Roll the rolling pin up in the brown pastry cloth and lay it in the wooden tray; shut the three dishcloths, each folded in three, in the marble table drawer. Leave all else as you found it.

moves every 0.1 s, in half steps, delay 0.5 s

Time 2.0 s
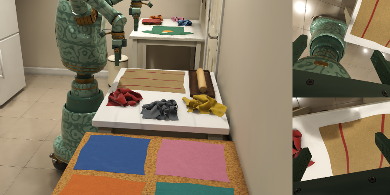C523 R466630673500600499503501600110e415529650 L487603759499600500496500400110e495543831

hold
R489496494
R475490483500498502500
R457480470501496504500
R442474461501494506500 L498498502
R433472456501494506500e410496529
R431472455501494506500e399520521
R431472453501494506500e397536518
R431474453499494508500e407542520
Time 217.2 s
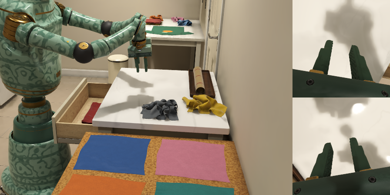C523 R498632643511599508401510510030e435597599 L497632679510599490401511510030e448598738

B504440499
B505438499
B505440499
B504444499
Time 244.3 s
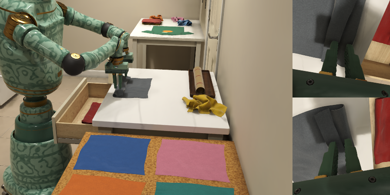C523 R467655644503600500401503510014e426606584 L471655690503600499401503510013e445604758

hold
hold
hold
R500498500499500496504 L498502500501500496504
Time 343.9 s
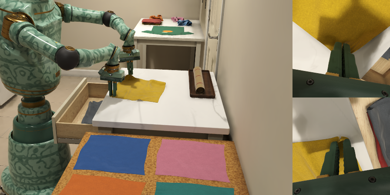C523 R462661633500600500404500529009e423596573 L481652690507600499401507485002e448586756

R500504500
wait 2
R500500500
hold
R500498500
R498494500
R498490500
R500486500
R500482500500500500495
R498482500
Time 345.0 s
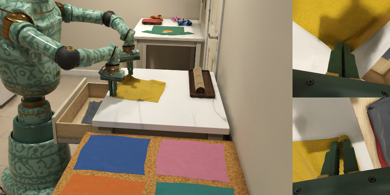C523 R462661633500600500404500529009e423596574 L481652690507600499401507485002e448586756

R498488500
hold
hold
hold
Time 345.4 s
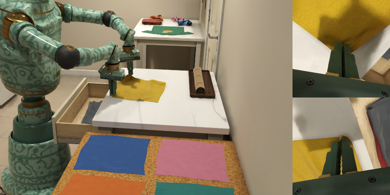C523 R462659633500600500404500529005e423595573 L481652689507600499401507485002e448586756

hold
hold
R506484503498498498500 L500490502500504498500
R512468502497496493500 L499478504500508498500
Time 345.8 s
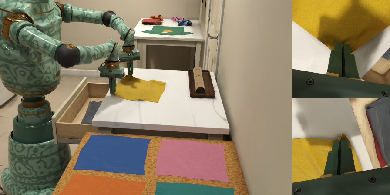C523 R462656633500600500404500529002e423593573 L481652690507600499401507485002e448586756

R518452503497494491500 L499466504501510496500
R524442502498494489500 L499460504501512496500
R528440501498492489500 L501456504501512496500
R531444499498492489500 L505456505501512494500
R537446498498492489500 L511452504501510492500
R541448497498492489500 L516452503502510490500
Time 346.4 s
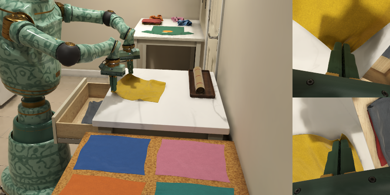C523 R464653633502600499404502528002e424591573 L481650690508600499401508488002e448585757

R545448496498492489500 L524450504502508490500
R547450496498494489500 L530448503500508490500
R549452497498494487500 L534448502500508490500
R551452497498492487500 L536448502502508490500
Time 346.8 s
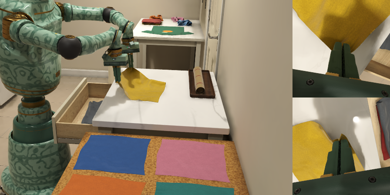C523 R470640634510599498403510522002e426584574 L482641691512599499401512497002e448580759

R549450498498492489500 L535448500502508490500
R545448498498494487500 L535448500500506490500
R543446497498498487500 L536446502500504490500
R541444499498500487500 L538444503500502488500
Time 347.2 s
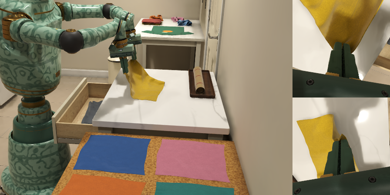C523 R480629633517598497403518516002e428578576 L487630692519598498402519504002e448575759

R541444499498500487500 L538444501498500487500
R541444499498500486500 L541444499498500487500
R541446497498500486500 L543446499498500487500
R543448497498500487500 L545448500498500487500
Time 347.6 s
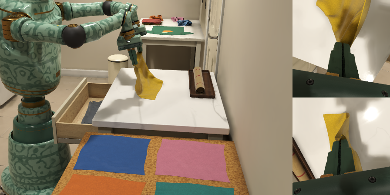C523 R491618632526597497404526511002e430574580 L495618692526597497404526509002e448570758

R547450498500500488500 L549450498500500488500
R547454498500500488500 L549456498500500490500
R545462496498500489500 L545462496500500490500
R544468493497500491500 L543466495500500490500
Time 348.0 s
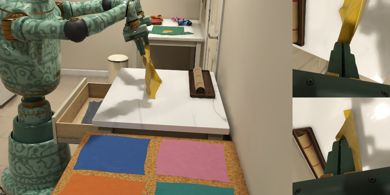C523 R500606632535594496407535510002e431569584 L505606692534594496407534510002e448566755

R535474496499500494500 L535476498
R527482497499500494500 L525484498499500496500
R514490498 L513490498499500496500
R502496500500500498500
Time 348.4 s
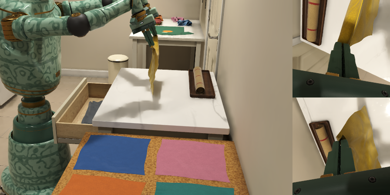C523 R511595631542590496410543510002e433565590 L515596691541591496410542510002e449562750

hold
hold
hold
hold
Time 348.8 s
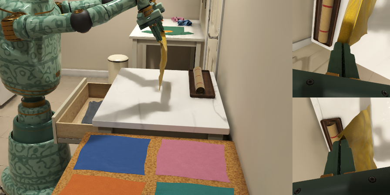C523 R519590630546588494412547510002e435563597 L524590691546589495412546510002e450561744

hold
hold
hold
hold
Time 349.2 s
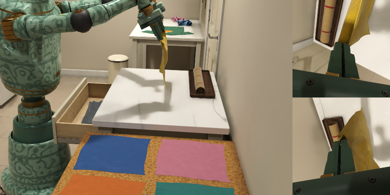C523 R519590630547588495412547510002e435563597 L524590691547588495412547509002e450561744

hold
hold
hold
hold
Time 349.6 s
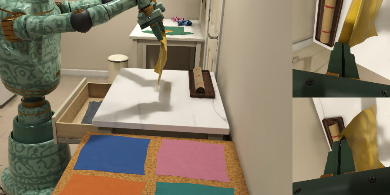C523 R519590630547588495412547510002e435563597 L524590691547588495412547509002e450561744

hold
hold
hold
hold
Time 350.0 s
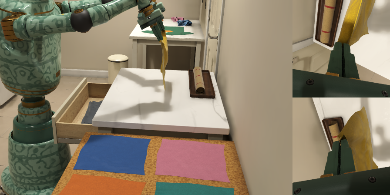C523 R519590630547588495412547510002e435563597 L524590691547588495412547509002e450561744

hold
hold
hold
hold
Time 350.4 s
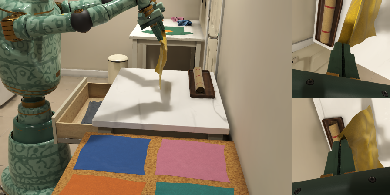C523 R519590630547588495412547510002e435563597 L524590691547588495412547509002e450561744

hold
hold
hold
hold
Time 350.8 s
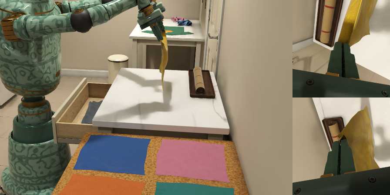C523 R519590630547588495412547510002e435563597 L524590691547588495412547509002e450561744

hold
hold
hold
hold
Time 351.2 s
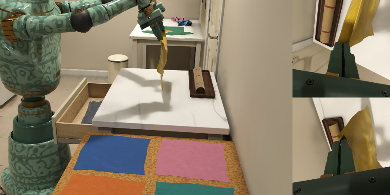C523 R519590630547588495412547510002e435563597 L524590691547588495412547509002e450561744

hold
hold
hold
hold
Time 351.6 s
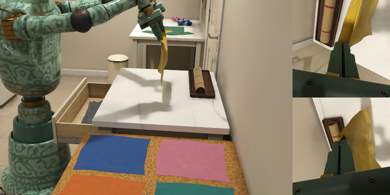C523 R519590630547588495412547510002e435563597 L524590691547588495412547509002e450561744

hold
hold
hold
hold
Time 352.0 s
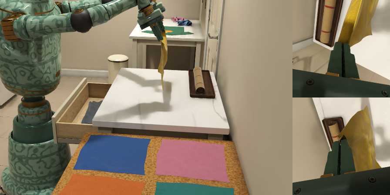C523 R519590630547588495412547510002e435563597 L524590691547588495412547509002e450561744

hold
hold
hold
hold
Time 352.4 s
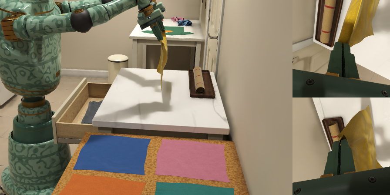C523 R519590630547588495412547510002e435563597 L524590691547588495412547509002e450561744

hold
hold
hold
hold
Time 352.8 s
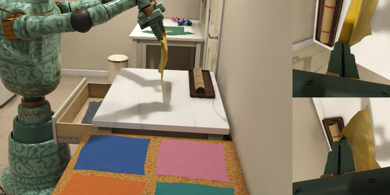C523 R519590630547588495412547510002e435563597 L524590691547588495412547509002e450561744

hold
hold
R507510497 L506502499
R515522497 L514508500
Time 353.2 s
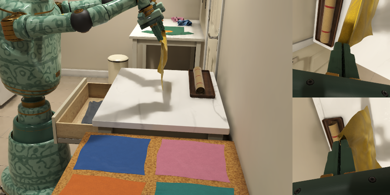C523 R519590630547588495412547510002e435563597 L524590691547588495412547509002e450561744

R515534497500498502500 L514518498500498500500
R508542499502498502500 L508526499
R494548501501500504500 L491536503501500504500
R480548500501500506500 L477546504501500506500
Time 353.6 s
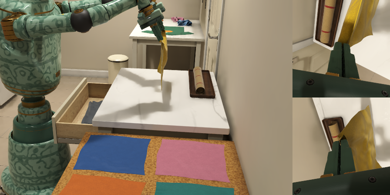C523 R520590630547588495412547510002e435563597 L524590691547588495412547509002e450561744

R471544501501500508500 L467548504501500506500
R467540502501500508500 L463544504501500508500
R463536502501500508500 L463540504501500508500
R461534501501500508500 L460538505501500508500
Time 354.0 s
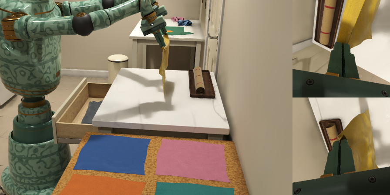C523 R522599629545589495411546509002e436566598 L527595690546589495412546509002e450563742

R461536503500500510500 L459538505500500510500
R461532503500500510500 L459534505500500510500
R459532505500500510500 L457534505502500511500
R457532505500500510500 L455534504503500509500
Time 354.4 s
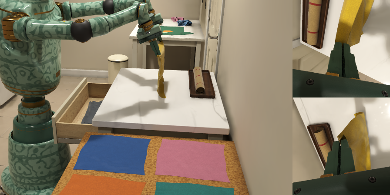C523 R516608630540591496409541509002e435572594 L520605691541591496409541509002e450568747

R457532505502500511500 L455534504501500508500
R457530503503500509500 L455532504500500510500
R455530504501500508500 L453532504500500510500
R455528504500500510500 L453532504500500510500
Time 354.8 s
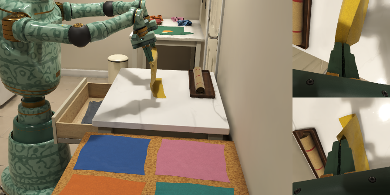C523 R507616631534594496407534510002e433576589 L511614692534594496407535509002e450571752

R455528504500500512500 L455532504502500511500
R455530504502500513500 L455530504502500511500
R455528504502500511500 L453530504502500513500
R455528504500500512500 L452530506502500513500
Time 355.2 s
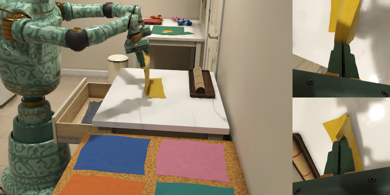C523 R498623632528596497405528510002e431579584 L501621693528596497405528509002e448574757

R453528504500500512500 L452530506500500512500
R455526504502500513500 L453530504500500512500
R455526504502500513500 L453530504502500511500
R453528504502500513500 L453530504502500511500
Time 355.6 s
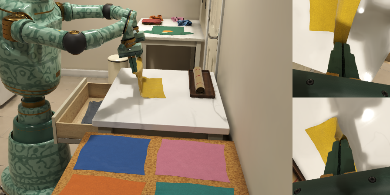C523 R488630633520598498403520510002e430582580 L491629694521598498403521510002e447576760

R453526504502500513500 L452528506500500512500
R453526504502500514500 L450528505502500514500
R453526504502500514500 L451528503501500516500
R452526506502500514500 L451528503501500516500
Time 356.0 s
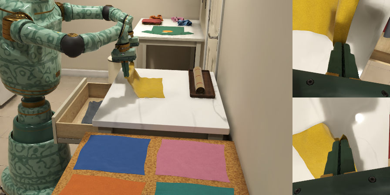C523 R478636634511599499401511511002e428584578 L480636695512599499401512510002e446579763

R450524505501500516500 L450528505501500516500
R450524505501500516500 L450526505501500516500
R457522505502500514500 L453524504502500514500
R461520503502500514500 L459522503502500513500
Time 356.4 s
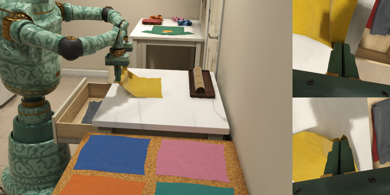C523 R468643635501600500401501511002e426586575 L469642697502600500401502510002e445581765

R467514502500500510500 L467516502502500511500
R477510502501500508500 L477510502501500508500
R490504500 L487504502
hold
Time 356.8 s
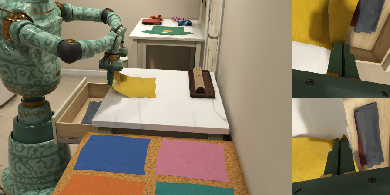C523 R457648636490599501401490511002e425589574 L458648698490600501401490510002e444584767

R498498500
hold
hold
hold
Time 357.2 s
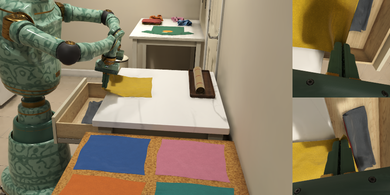C523 R451651636483598502402483511002e424590573 L452652698483599502402483509002e444586767

R504494501500498502500 L504492501500500502500
R508486501499498506500 L508486501501500506500
R514480500501498508500 L512480500501500508500
R516478499501498508500 L516478501500500510500
R519480497500498510500 L518480501502500511500
R521484498502498511500 L520482500502498511500
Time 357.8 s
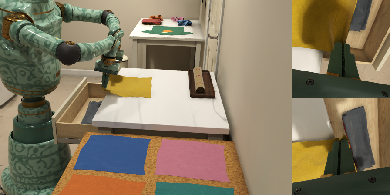C523 R451651636482598502402482510002e424591573 L452651698483599501402483510002e443586767

R525486498502498513500 L524484500500498512500
R525488498500498512500 L524488500500498512500
R527490497500498512500 L526490501502498513500
R527492497500498512500 L527492499502498513500
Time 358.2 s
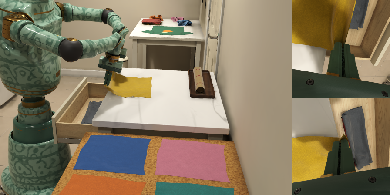C523 R455647636477597502403477509002e426588576 L455647699476597502403476509002e444584766

R527496497500498512500 L527496499502498513500
R527500499500498512500 L526500501500498510500
R527506499500500510500 L526506501500498510500
R527510499501500508500 L526510501500500510500
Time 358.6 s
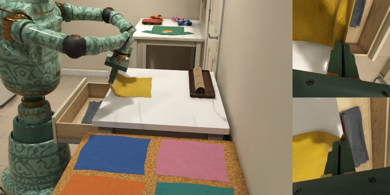C523 R460644636467595502406467507002e429586581 L461644699467594502406467508002e446582762

R525512498501498508500 L525512498501500508500
R523514498501498508500 L520514500501498508500
R518518499499498508500 L516518501501498506500
R516522499499498506500 L516520499501500504500
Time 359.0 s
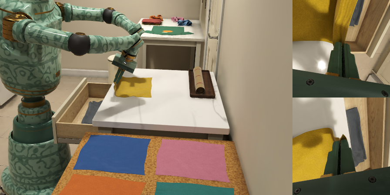C523 R466644635458591502409458505002e433585588 L467644698459591502409458506002e448582756

R514522500499500504500 L513522498501500504500
R510520500 L508522499
R504518499500500502500 L504518501500500502500
R502514498 L502512500
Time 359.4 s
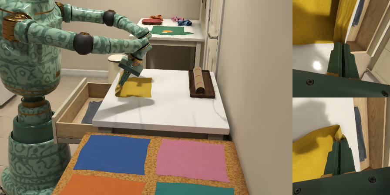C523 R472647635452588503412452504002e435587598 L473647698452588502413452505002e450584749

R500506500 L502506498
hold
hold
hold
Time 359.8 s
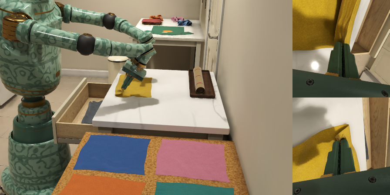C523 R475652635449586503414449504002e436590608 L475652698449586503414449505002e450588743

R507504497499500496511 L504504503501500496510
R515510497500500490518 L512510502501500492518
R519512497500500486500 L518510501500500486500
R523508498499500482504 L523508498499500482503
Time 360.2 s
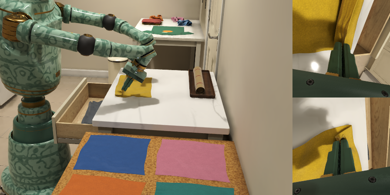C523 R475653635449586503414448504002e436591611 L476653697449586503414449505002e450589742

R529504499500500480500 L529506497500500480500
R533502496500500480503 L533502496500500478503
R535502496500500480500 L535500496500500480500
R535500498500500480500 L537498498500500480500
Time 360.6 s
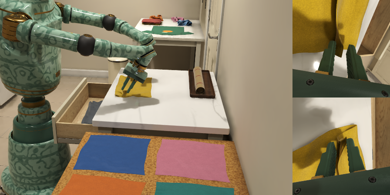C523 R477655634453588502412453505020e436591611 L478655698452588503412452505020e450589742

R534492502500500480500 L535492500499500482500
R534484502499500482503 L532486502499500484504
R532482502499500484500 L532484504499500484500
R532486504499500484500 L532486504499500482500
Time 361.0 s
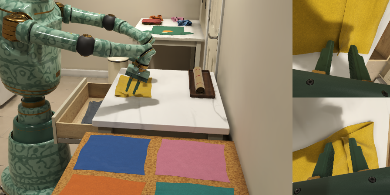C523 R484656633466594502406466505027e436591608 L485656697467594502406467505026e450589743

R532492504499500484500 L532492504499500482500
R532500504499500482500 L532498504499500484500
R532504504499500484500 L530504505498500486500
R528506503500500486500 L528506505498500486500e502498502
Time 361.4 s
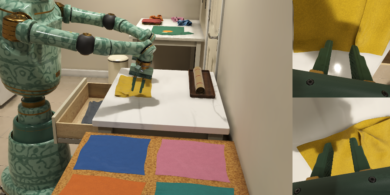C523 R492654633480598501402480505030e436589607 L492655697479598502402479505030e450588743

R522508502500500488500 L522508504500500488500
R514508500499500492500 L516506503499500492500
R506504501
R502500500 L502500500500500498500
